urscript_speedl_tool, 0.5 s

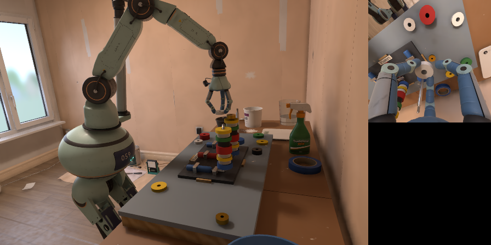R 144 228 1049, 0 100 1, 99 0 13, 35, tips 0 -29 146, 18 11 144, -23 15 146. Base. Camera 1196, -2 25 97, 100 8 0

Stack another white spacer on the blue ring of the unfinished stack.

speedl(in_tool([-0.171, 0.066, -0.111, 0.00, 0.00, 0.00]), a=5)
rq_move(217)
set_thumb([0.000, 0.000, 0.000])
set_index([0.000, 0.000, 0.000])
set_middle([0.000, 0.000, 0.000])
set_base([0.000, 0.000, 0.000])
